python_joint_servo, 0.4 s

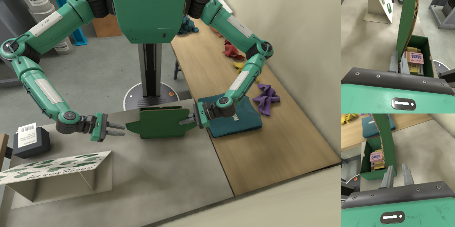R joints 70 51 -84 88 137 -52 -78, 631 -164 187, 2 86 -50, 100 -3 -1, 21. L joints 68 48 -81 92 130 -50 -72, 610 110 190, -2 -86 -52, -100 3 -1, 2. Torso joints 672. Base. Camera 957 -41 863, -50 13 -85, 13 99 8
right.servo_j([1.218, 0.888, -1.460, 1.529, 2.391, -0.907, -1.361])
right.gripper.move(0.021)
left.servo_j([1.193, 0.829, -1.421, 1.612, 2.265, -0.867, -1.250])
left.gripper.move(0.002)
torso.move(0.672)
base.move(0.000, 0.000, 0.000)

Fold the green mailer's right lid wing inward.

right.servo_j([1.210, 0.913, -1.461, 1.587, 2.374, -0.879, -1.338])
right.gripper.move(0.048)
left.servo_j([1.178, 0.828, -1.415, 1.609, 2.274, -0.859, -1.265])
left.gripper.move(0.000)
